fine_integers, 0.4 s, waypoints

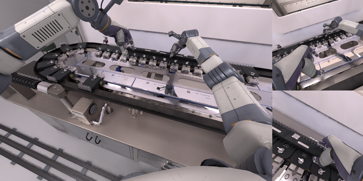R 800 -457 57, 18 19 -97, 87 -48 7, 35, tips 15 27 124, 21 78 125, 4 77 125, -13 76 121, -28 84 110. L 570 -94 240, -22 -36 -91, -85 53 0, 37, tips 15 -11 125, 15 -82 126, 6 -44 74, -10 -40 66, -21 -39 60. Base. Camera 129 -19 460, 66 -16 -73, -23 -97 0
80030,-45666,5744,-26170,-15561,-3866,3536,1536,2686,12359,2117,7752,12512,394,7691,12501,-1254,7628,12144,-2784,8370,10967,57014,-9449,23965,13380,-24007,2968,3692,1499,-1116,12466,1549,-8246,12579,642,-4371,7434,-988,-4032,6626,-2095,-3878,5972,0,0,0

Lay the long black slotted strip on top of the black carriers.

79964,-45645,4617,-26123,-15511,-3928,2050,1860,6181,10767,2078,5641,12012,479,6493,12177,-1253,7148,12079,-2788,8375,10965,56879,-9378,24040,13379,-24014,2984,3684,1555,-1039,12465,1553,-8265,12575,643,-4372,7444,-993,-4048,6601,-2068,-3868,5977,9,9,1
